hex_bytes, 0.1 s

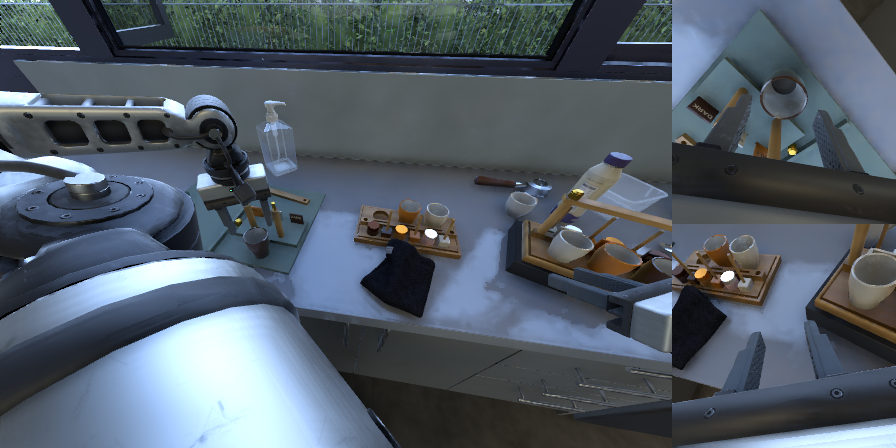R 377 316 191, -19 58 80, 97 0 23, 41. L -180 334 335, 0 100 1, -94 0 -35, 63. Base. Head 48 45. Camera 439, 0 71 71, 100 0 0

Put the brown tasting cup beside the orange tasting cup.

800800800800800800A097FF8008598008008006D3800800800800800
